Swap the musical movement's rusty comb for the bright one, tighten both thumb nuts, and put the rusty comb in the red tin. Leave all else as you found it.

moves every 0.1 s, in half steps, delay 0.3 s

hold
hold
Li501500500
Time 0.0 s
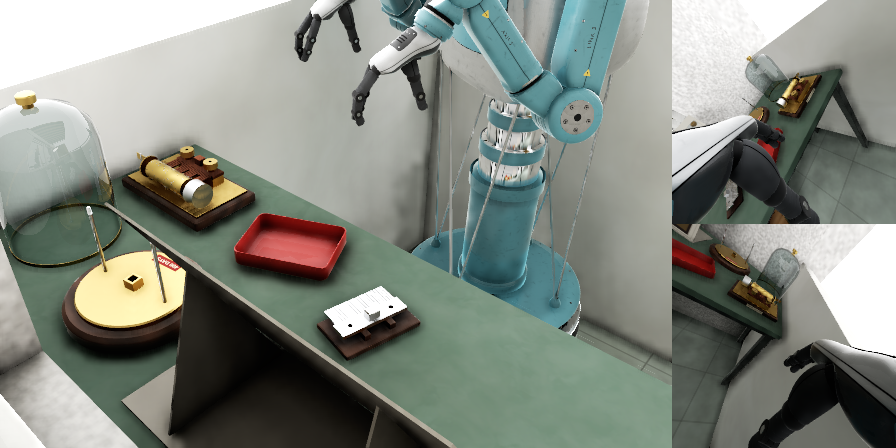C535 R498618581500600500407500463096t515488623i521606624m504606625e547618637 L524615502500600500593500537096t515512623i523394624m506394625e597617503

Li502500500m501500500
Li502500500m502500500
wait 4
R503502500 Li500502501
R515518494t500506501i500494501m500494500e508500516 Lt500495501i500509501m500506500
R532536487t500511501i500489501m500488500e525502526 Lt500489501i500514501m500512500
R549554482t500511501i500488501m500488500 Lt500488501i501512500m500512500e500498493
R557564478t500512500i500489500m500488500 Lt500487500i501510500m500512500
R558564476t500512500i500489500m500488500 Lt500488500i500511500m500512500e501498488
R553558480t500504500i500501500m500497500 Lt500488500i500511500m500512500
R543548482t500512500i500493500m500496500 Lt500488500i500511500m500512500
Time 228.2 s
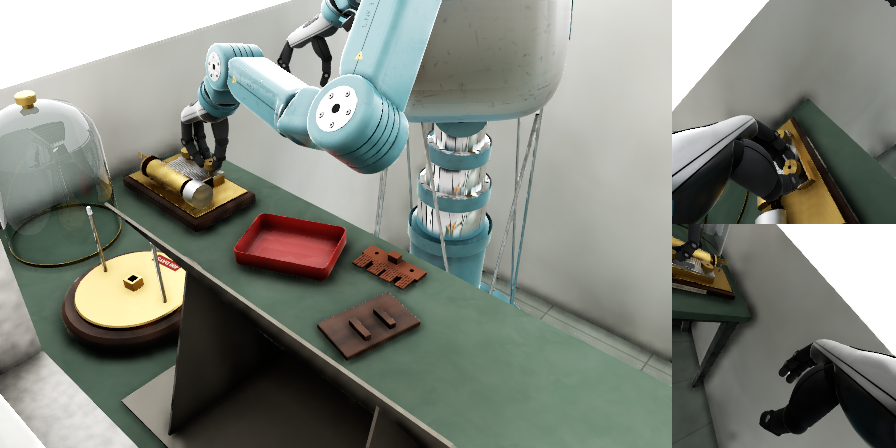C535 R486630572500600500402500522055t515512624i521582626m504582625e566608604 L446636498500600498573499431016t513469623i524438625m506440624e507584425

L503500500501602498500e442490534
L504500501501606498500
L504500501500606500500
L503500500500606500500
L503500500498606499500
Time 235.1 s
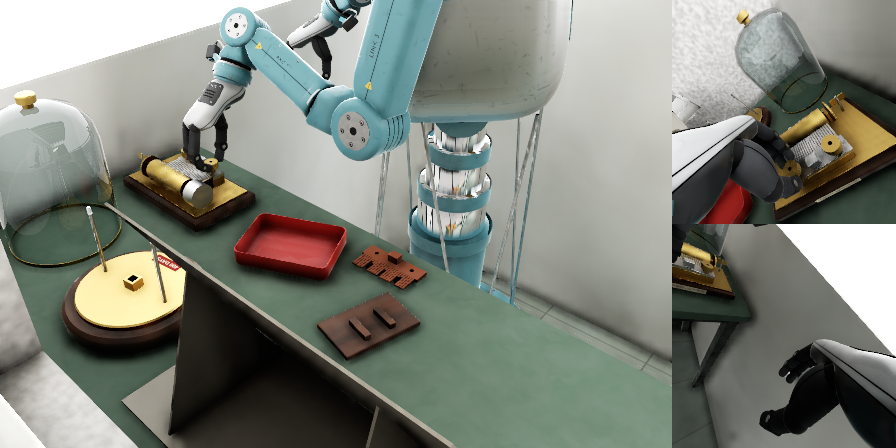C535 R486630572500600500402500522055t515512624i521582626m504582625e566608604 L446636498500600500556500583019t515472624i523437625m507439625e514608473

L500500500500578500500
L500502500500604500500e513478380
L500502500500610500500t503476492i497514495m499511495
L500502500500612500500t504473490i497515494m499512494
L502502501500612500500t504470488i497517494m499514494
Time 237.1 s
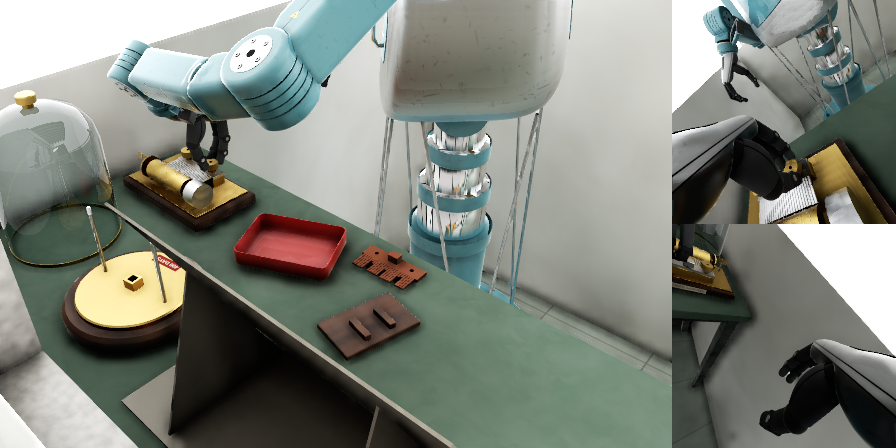C535 R486630572500600500402500522055t515512624i521582626m504582625e566608604 L446636499499600501440500420015t518469624i524438626m506441625e481574436

L502500494497612500500t491472488m500507496e457468560
L500500493497596500500e462458544
L499498492496554502500t487473489m501505497
Lt485474489
L498498493499504502500
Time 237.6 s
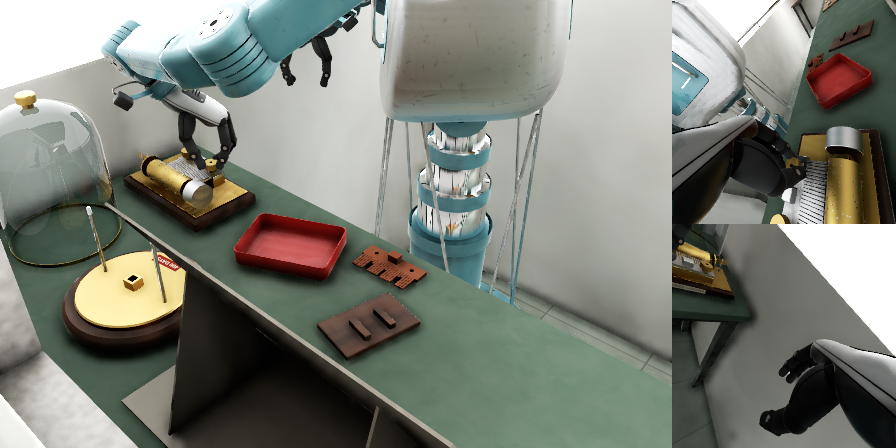C535 R486630572500600500402500522055t515512624i521582626m504582625e566608604 L446636500500600501400500508011t527467623i524438626m505446623e468571456

Lt482474489m501503498
Lt488477490i497518493m500503498
L498496496t494491497i499508497m500501499
L498492496t500501500i499500500m500499500
L498486496i500499500
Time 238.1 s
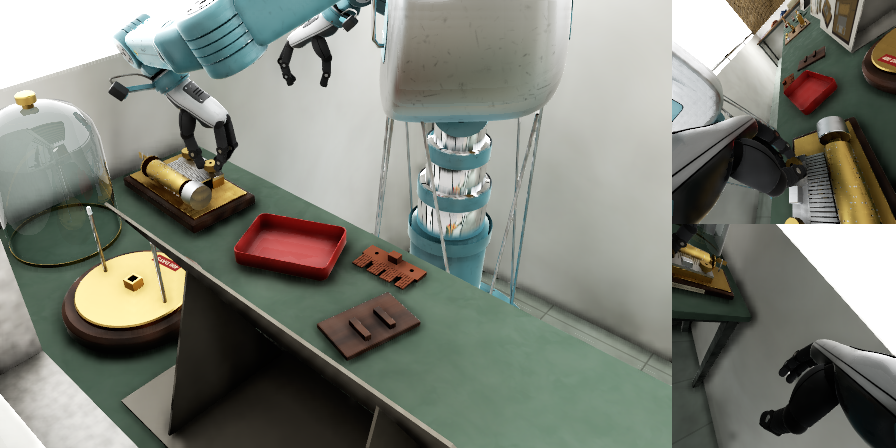C535 R486630572500600500402500522055t515512624i521582626m504582625e566608604 L447636499501600501405501530010t528466623i525437626m505446623e465567459

L498480496t499502500i500499500m500498500e492482494
L498476496499486502500t499502500i500498500m500497500e491474486
L497472498499464502500t499505500i500496500m500494500e498480476
L499478502499436502500t494509501i500493499m501487501e509492462
L500486500500412500500t491507501i499495499m501488501
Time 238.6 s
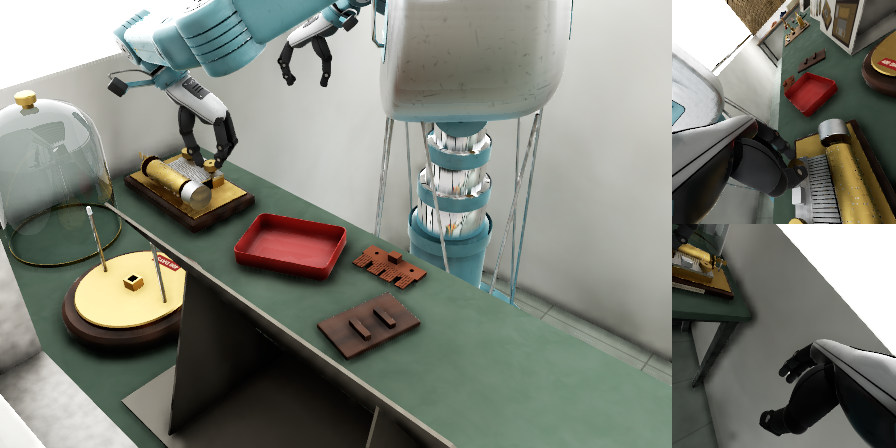C535 R486630572500600500402500522055t515512624i521582626m504582625e566608604 L447634499501600500405501531013t528468623i525435626m505445624e464566458

L500492500500400500500t491505501m501491501
L500492500500396500500t493502501m501496501
L500492500502396501500
L500492500502396501500
L500492500502396501500t499500500
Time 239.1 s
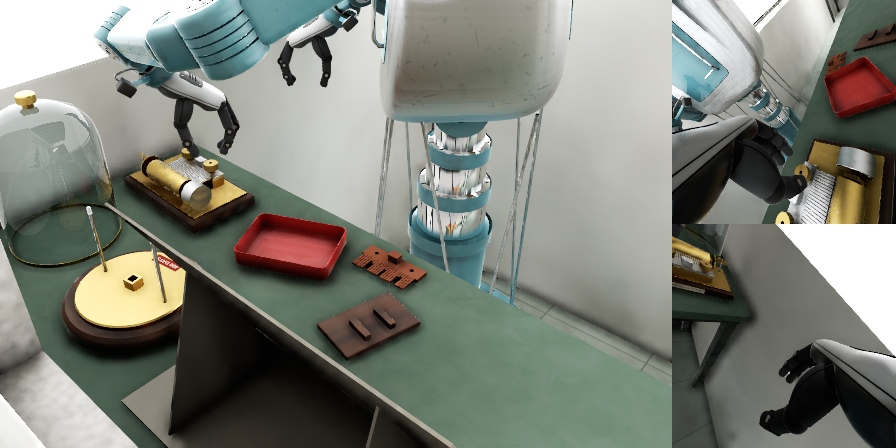C535 R486630572500600500402500522055t515512624i521582626m504582625e566608604 L446629498500600499404500471032t520477624i524428625m506431624e468564446

L500492500502396501500i500501500
L500492500502400501500
L500492500502404501500
L500494500502410501500
L502494501502416501500
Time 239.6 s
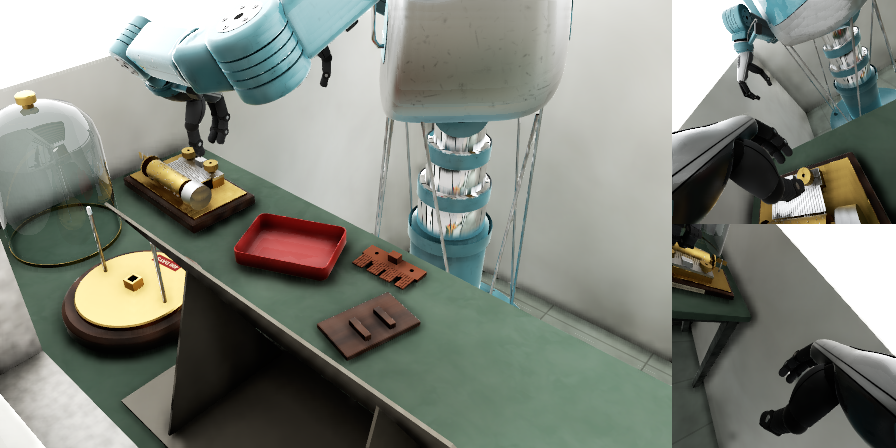C535 R486630572500600500402500522055t515512624i521582626m504582625e566608604 L446627498500600499468499405034t516478625i524428625m507429625e481562426

L502494504503416500500e538520483
L502492504503410500500e545554496
L500494500500404500500e540566510
L497492498499398502500
L497492500499394502500
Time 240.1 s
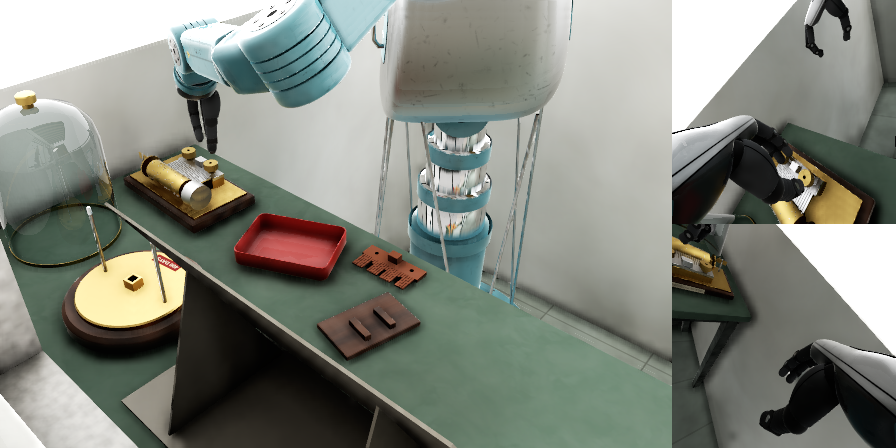C535 R486630572500600500402500522055t515512624i521582626m504582625e566608604 L446625499500600499547499411034t516478625i524429625m507429625e492560417

L497492500499394502500
L498492499499398502500
L503494500499432502500
L503498500497472500500
hold
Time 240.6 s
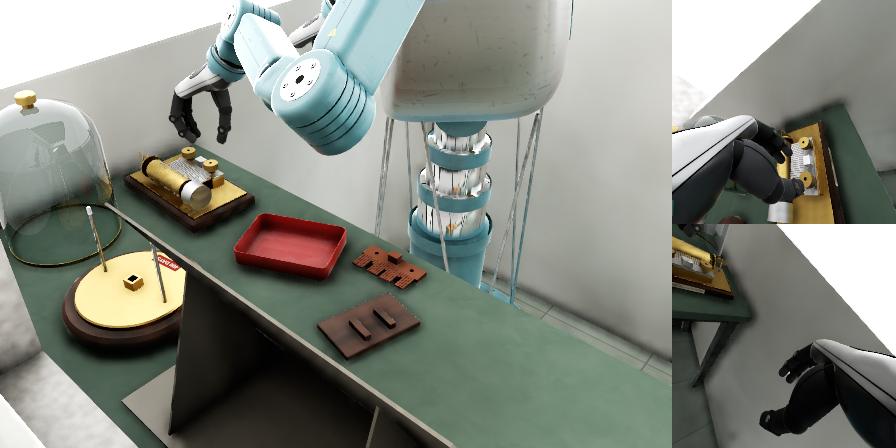C535 R486630572500600500402500522055t515512624i521582626m504582625e566608604 L446623499501600500598500482034t516478625i524429625m507429625e497579426

hold
hold
hold
hold
L502502501
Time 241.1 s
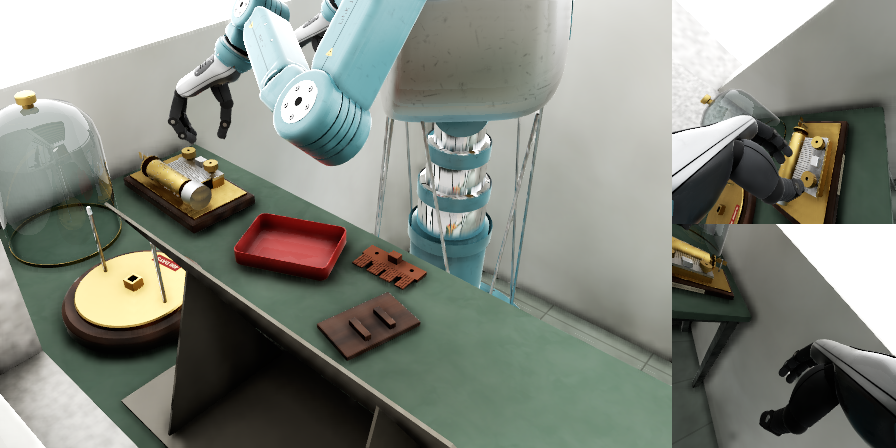C535 R486630572500600500402500522055t515512624i521582626m504582625e566608604 L446623498500600500599500513034t516478625i524429625m507429625e497586434

hold
L500502500
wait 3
B500500503
B500500510
B500500522
B500500534
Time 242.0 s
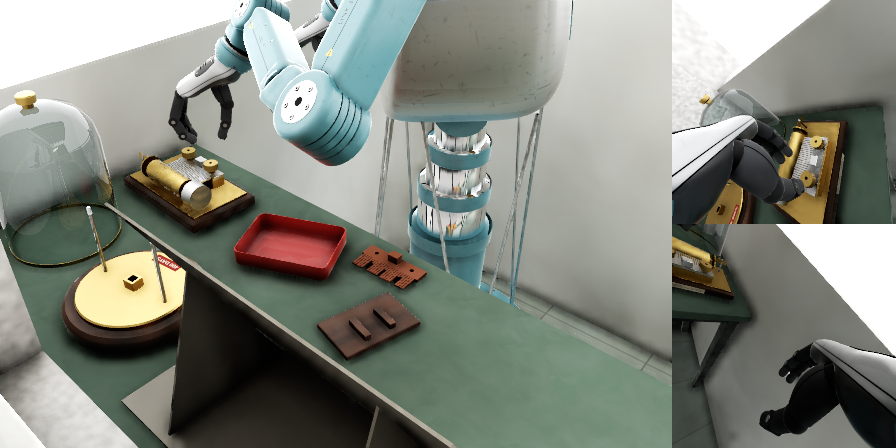C535 R486630572500600500402500522055t515512624i521582626m504582625e566608604 L446623499500600500599500513034t516478625i524429625m507429625e497586434

L500500500 B500500546
B501500555
B501500563
B501500569
B500500573
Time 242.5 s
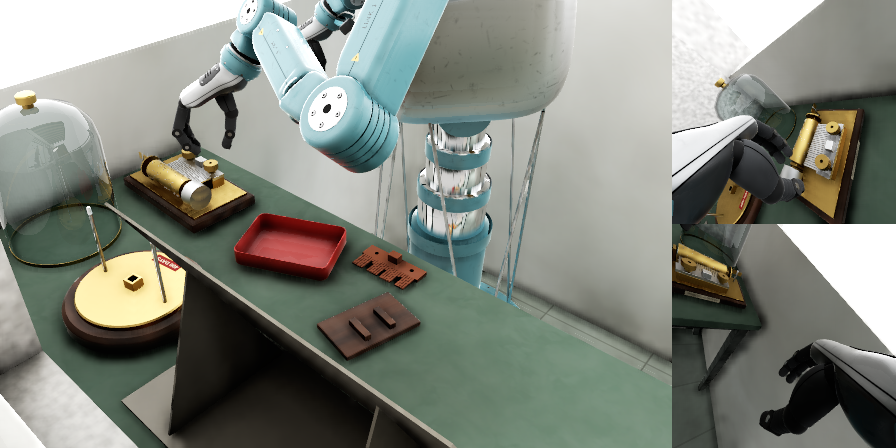C535 R482630564500600500401500512055t515512624i521582626m504582625e559608604 L450623487500600500597500523034t516478625i524429625m507429625e507586428

B500500575
B501500574
B501500572
B500500568
B500500562
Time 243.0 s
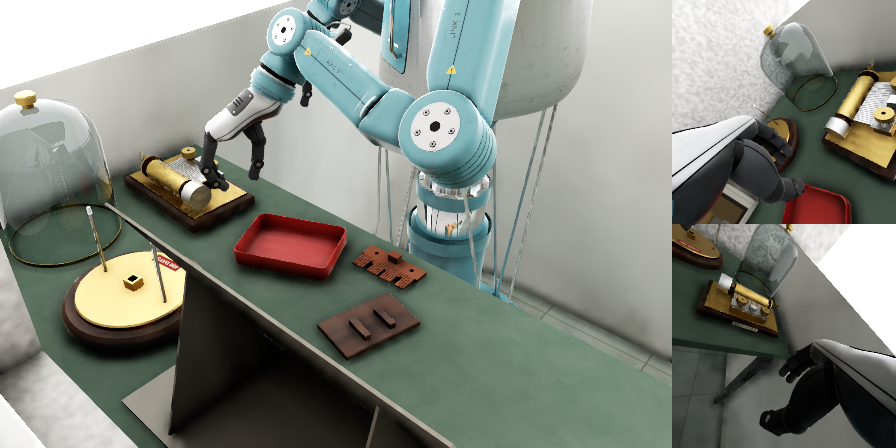C535 R476630542500600500401500485055t515512624i521582626m504582625e539608602 L466623460500600500588500548034t516478625i524429625m507429625e536586418

B501500554
B501500545
B500500534
B500500522
B500500510
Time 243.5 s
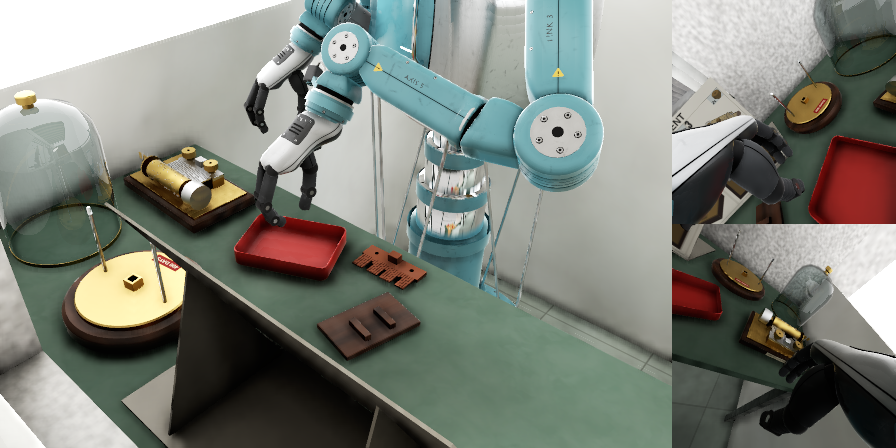C535 R476630521500600500408500461055t515512624i521582626m504582625e522608595 L486623439500600500573500568034t516478625i524429625m507429625e565586416

hold
hold
hold
hold
hold
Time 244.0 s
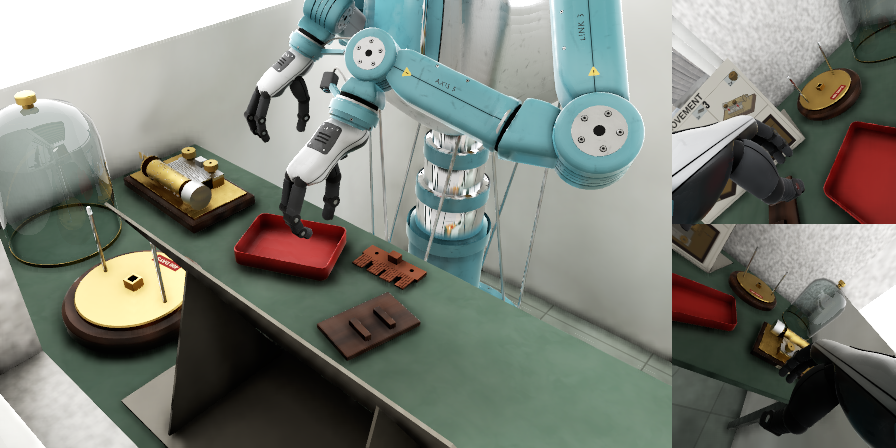C535 R477630515500600500411500454055t515512624i521582626m504582625e518608592 L493623434500600500568500573034t516478625i524429625m507429625e574586416

Lt500502500i500496501m500502499
Lt499511501i498486502m499514490
Lt499524501i496475501m499526471
Lt500529498i494474498m499522460
Lt501523497i494480496m501511464
Lm501501481
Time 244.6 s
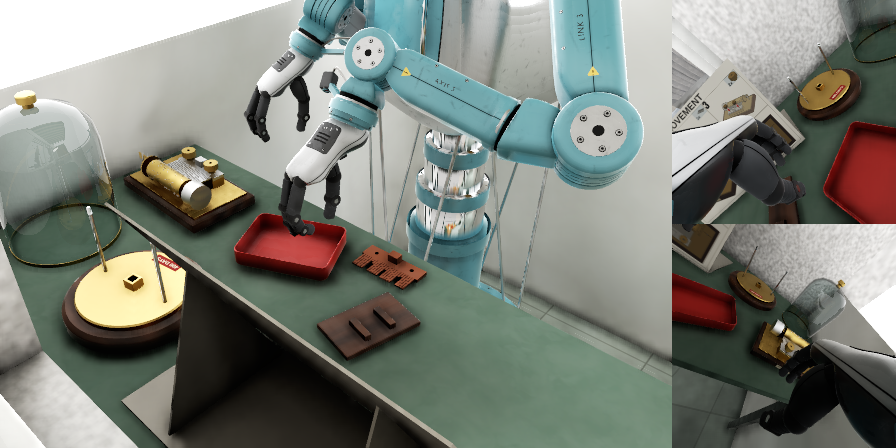C535 R477630515500600500411500454055t515512624i521582626m504582625e518608592 L493623434500600500568500573040t515484625i523419627m506439618e574586416

Lt500505499i498496499m501501492
Li499499500m500500497
hold
Lt500499501i500502501m500500499
L508504503t500493502i500507502
